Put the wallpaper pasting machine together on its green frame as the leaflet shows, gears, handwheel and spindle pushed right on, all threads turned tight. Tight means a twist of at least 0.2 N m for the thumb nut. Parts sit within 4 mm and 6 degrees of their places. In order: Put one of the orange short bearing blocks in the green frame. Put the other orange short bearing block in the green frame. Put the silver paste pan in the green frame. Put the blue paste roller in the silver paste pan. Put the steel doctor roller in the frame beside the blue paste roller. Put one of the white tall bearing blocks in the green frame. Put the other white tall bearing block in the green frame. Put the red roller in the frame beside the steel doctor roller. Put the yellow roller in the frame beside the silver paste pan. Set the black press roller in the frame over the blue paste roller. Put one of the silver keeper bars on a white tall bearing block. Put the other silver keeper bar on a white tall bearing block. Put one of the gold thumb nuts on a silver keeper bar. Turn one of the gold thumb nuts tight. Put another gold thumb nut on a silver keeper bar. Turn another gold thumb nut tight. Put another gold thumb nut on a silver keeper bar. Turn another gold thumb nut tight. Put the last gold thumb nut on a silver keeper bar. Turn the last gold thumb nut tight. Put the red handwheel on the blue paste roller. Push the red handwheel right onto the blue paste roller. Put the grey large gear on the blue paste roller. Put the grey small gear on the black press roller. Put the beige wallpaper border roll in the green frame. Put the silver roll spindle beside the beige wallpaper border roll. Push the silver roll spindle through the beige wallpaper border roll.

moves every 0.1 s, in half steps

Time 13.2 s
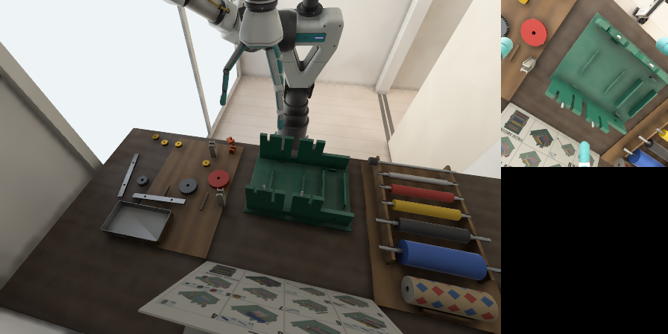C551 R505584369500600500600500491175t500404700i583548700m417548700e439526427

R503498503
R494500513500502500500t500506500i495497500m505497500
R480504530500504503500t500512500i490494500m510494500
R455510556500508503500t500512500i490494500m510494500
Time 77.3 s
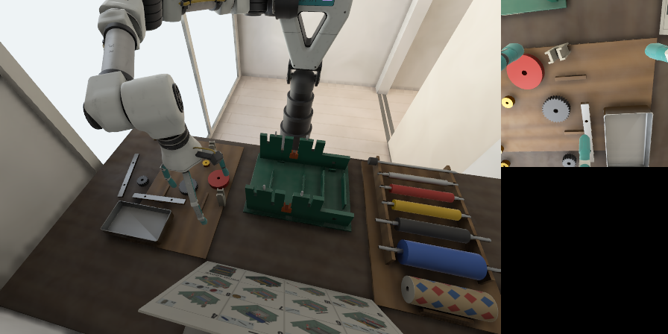C551 R464625331504600505425506434154t500417699i572542700m428542700e435539412

R344522497495538506500
R344524497495540506500
R345524498495540506500
R346522496495538506500
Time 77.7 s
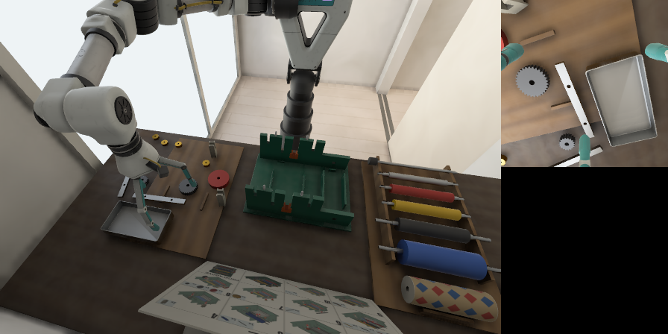C551 R438629329502600502413503452154t500417700i572542700m428542700e429543416

R351526497496536505500
R376542498496530505500
R412562499497520503500
R452568501497512503500
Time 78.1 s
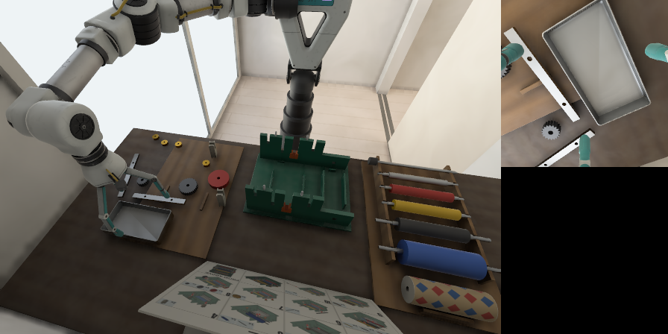C551 R415638328501600501405501469154t500417700i572542700m428542700e429549416

R479560500
R496538502
hold
R503504503
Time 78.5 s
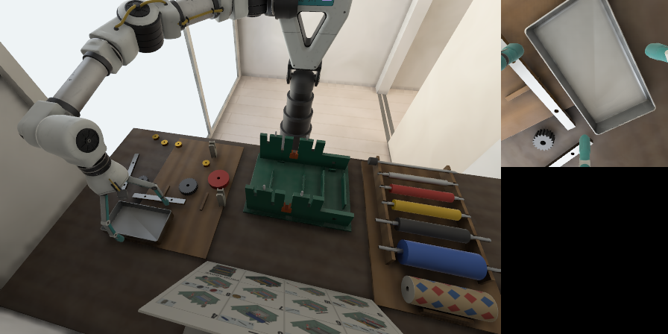C551 R413644328500600500405500470154t500417700i572542700m428542700e429554415

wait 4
R505494504
hold
hold
hold
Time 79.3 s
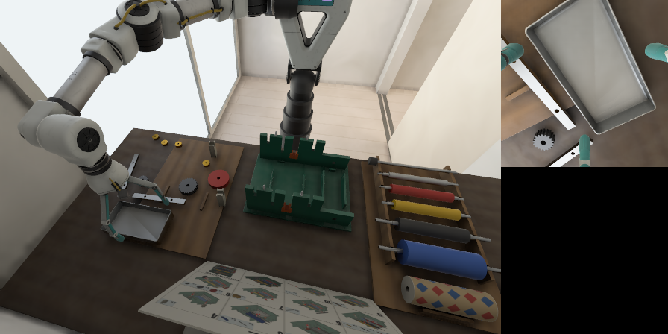C551 R413644328500600500405500470154t500417700i572542700m428542700e429554416

hold
R502510501
R500524500
R500536500
R500536500
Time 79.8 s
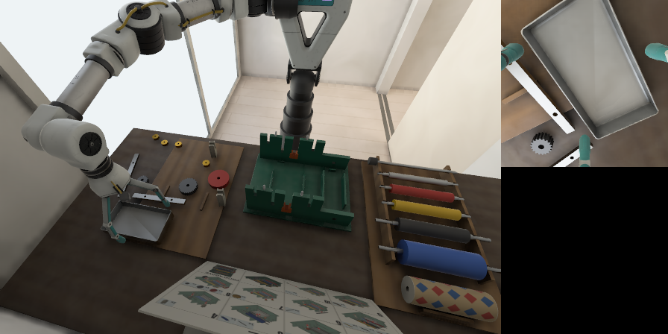C551 R413646328500600500405500470154t500417700i572542700m428542700e430556415

R502524504
R503510503
hold
hold
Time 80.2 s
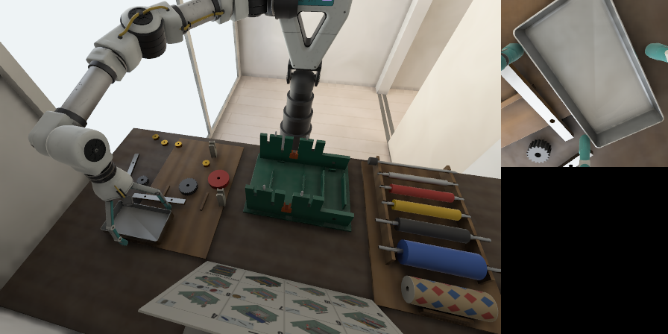C551 R413651328500600500405500470154t500417700i572542700m428542700e430557415

R503498503
hold
Rt500509500i488493502m507496500
hold
Rt500509500i489493501m507496500
Ri493495499m504497500
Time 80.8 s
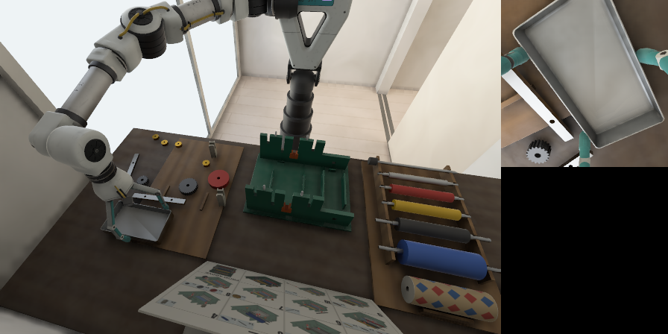C551 R413651328500600500405500470134t500426699i562536701m435538700e430557415

Rt500506500i492495499
Rt500508500m504498500
Rt500509501m506498500
Rt500508501i493495501m508498500
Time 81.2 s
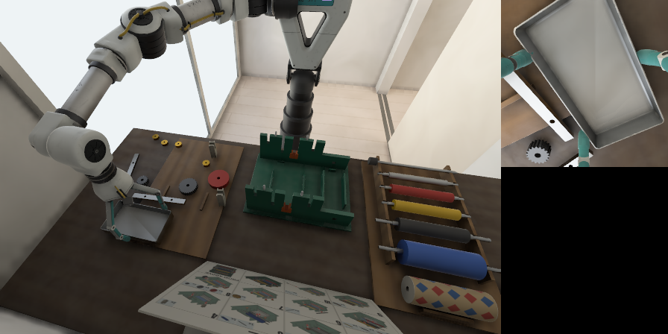C551 R413651328500600500405500470129t500430699i561537700m437535699e430558415

Rt500506501m509499500
Rt500503501
hold
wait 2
R503474503
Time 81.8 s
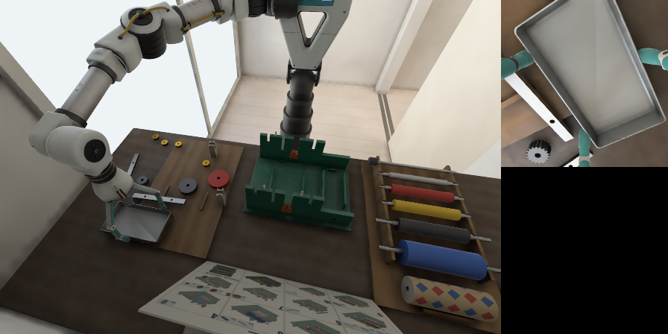C551 R413651328500600500405500470128t500431700i563537700m440535699e430558415

R503452503e498478499
R505426504e496462502
R509406505
R516384506
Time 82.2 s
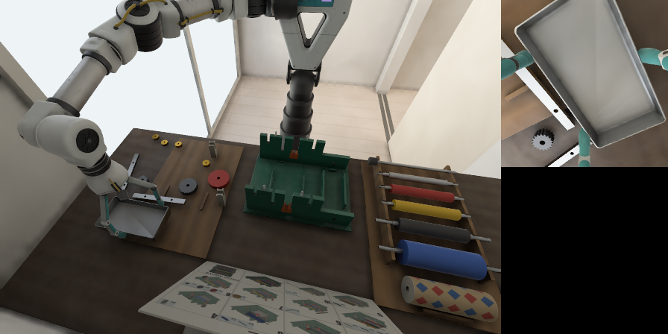C551 R413642328500600500405500470128t500431700i563536700m440535699e429552416

R526366509500498500500
R539360512500494500500
R554366517500488500500
R577390523500476500500
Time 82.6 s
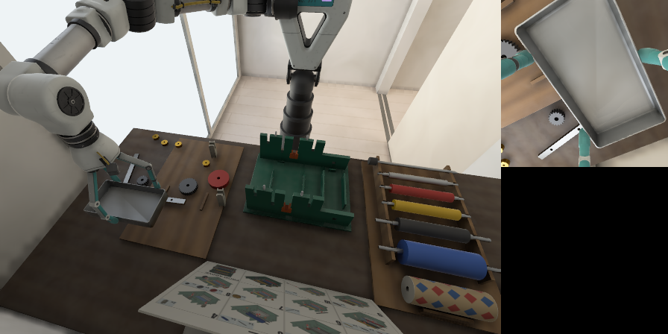C551 R418621330500600500405500467128t500431700i563536700m440535699e427541420

R599416528500464500500
R625448535501450498500e495464519
R641472540501440498500
R656488545501434498500
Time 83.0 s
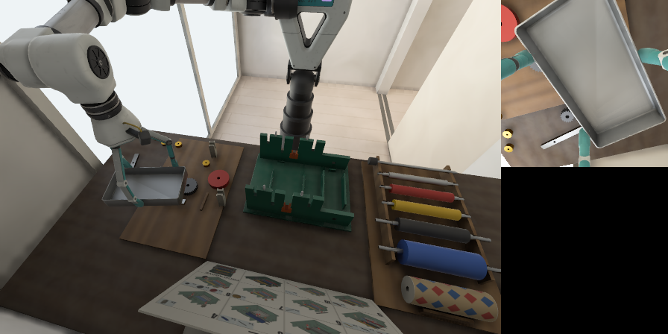C551 R433611333500600499414500449128t500431700i563536700m440535699e426534424

R660494546500432500500
R663496546500430500500
R663494546501430498500
R662494547501430498500e519492477
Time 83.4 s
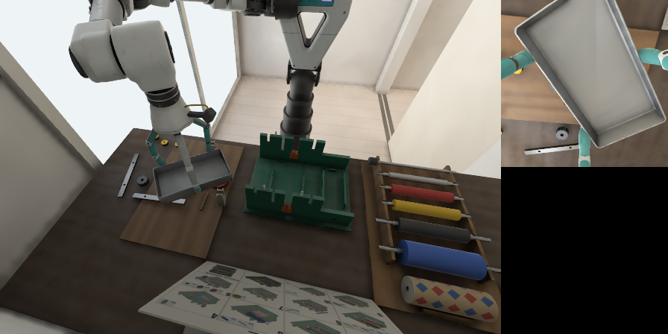C551 R461611341499600499443499418128t500431700i563536700m440535699e427532424

R660496546501430498500e529486469
R660496546501430498500
R660496546501430498500
R663496546501430498500
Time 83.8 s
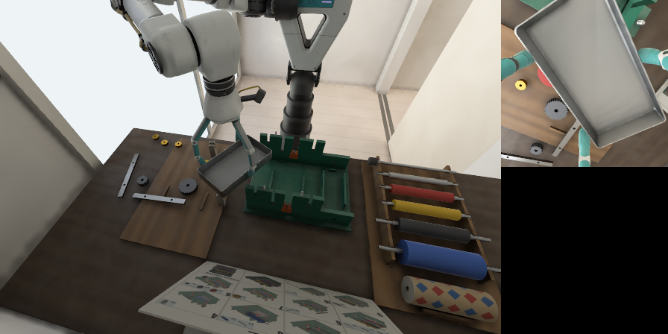C551 R484611348499600500474500403128t500431700i563536700m440535699e432529418

R660496546501430498500
R660498546500430500500e562490442
R650504542500436500500e563494443
R614528533501452498500e550508453
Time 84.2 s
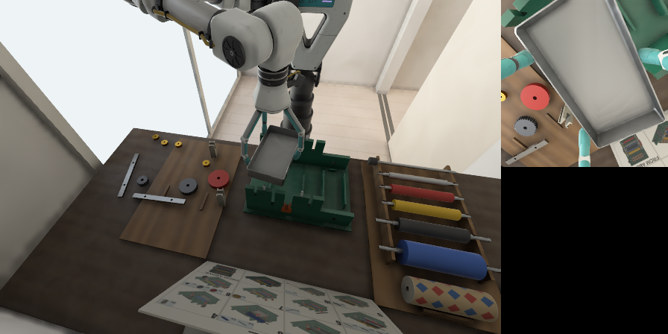C551 R509611354499600500514500401128t500431700i563536700m440535699e442527408

R570558522500472497500e527528468
R531580510
R510588506
R505590504
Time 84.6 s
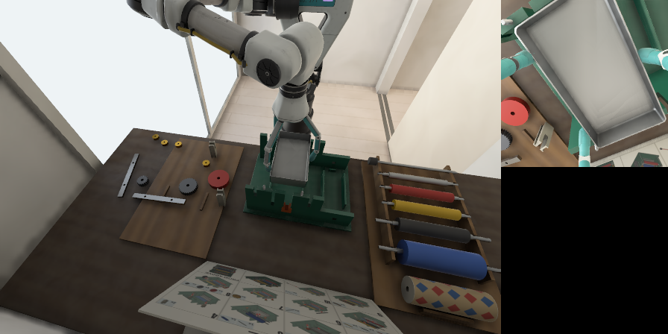C551 R521622358500600500530500405128t500431700i563536700m440535699e446532403

R503590503500500500500
R502592501
R502588501e506544487
R502578501
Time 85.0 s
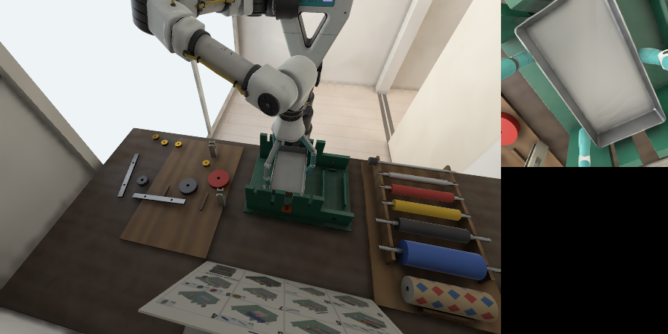C551 R521635358500600500530500405128t500431700i563536700m440535699e447540400

R503564503
R503540503
hold
R502504501
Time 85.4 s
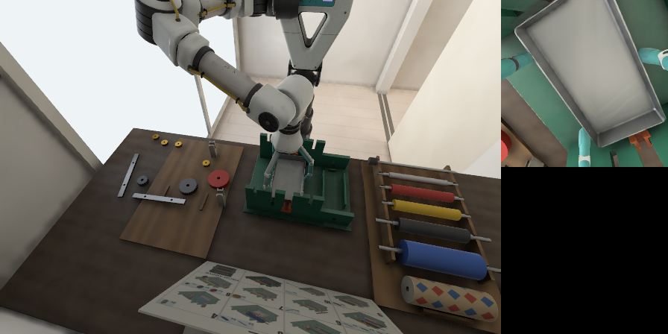C551 R521646358500600500530500405128t500431700i563536700m440535699e448544399

hold
hold
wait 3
R503498500
R503502500
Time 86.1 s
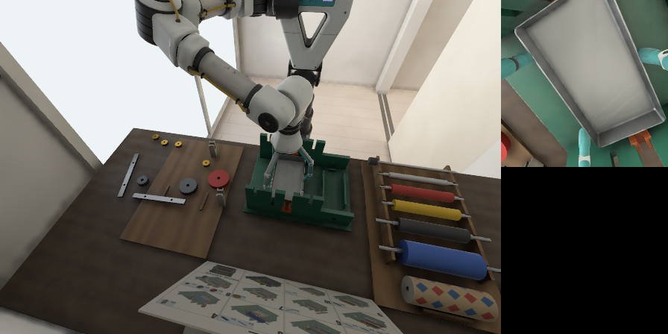C551 R521646358500600500530500405128t500431700i563536700m440535699e448544399

R503506500
R503508500
R502508501
R502508501
